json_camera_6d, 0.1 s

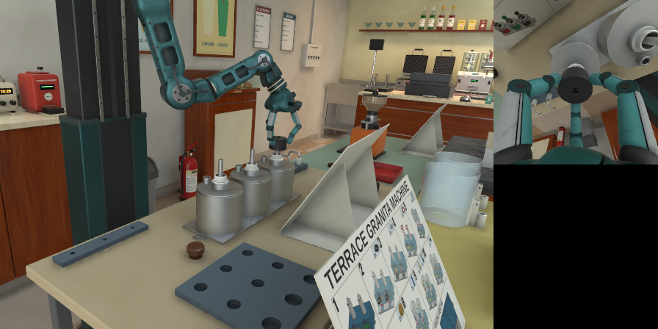R 100 -81 1127, -5 95 30, -100 -6 3, 50, tips 0 -35 152, 28 16 152, -28 16 152. Base. Camera 1246, 5 -95 -29
{"arm": {"position": [0.100, -0.081, 1.127], "rotation": [-0.048, 0.293, -0.955, -0.998, -0.062, 0.031], "gripper": 0.050, "thumb": [0.000, -0.035, 0.152], "index": [0.028, 0.016, 0.152], "middle": [-0.028, 0.016, 0.152]}, "base": [0.000, 0.000, 0.000]}

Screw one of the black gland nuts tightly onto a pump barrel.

{"arm": {"position": [0.099, -0.077, 1.128], "rotation": [-0.048, 0.293, -0.955, -0.998, -0.062, 0.032], "gripper": 0.035, "thumb": [0.000, -0.022, 0.148], "index": [0.010, 0.007, 0.145], "middle": [-0.013, 0.008, 0.147]}, "base": [0.000, 0.000, 0.000]}
